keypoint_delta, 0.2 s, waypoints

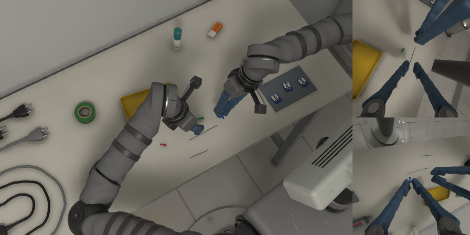R 185 1313 573, -31 94 -16, -81 -35 -47, 6. L 107 1318 525, 39 92 10, 63 -19 -75, 13. Camera 1388, 4 92 39, 100 -4 0

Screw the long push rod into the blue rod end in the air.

R525518505492496493503500498 L518516520501497471506502474
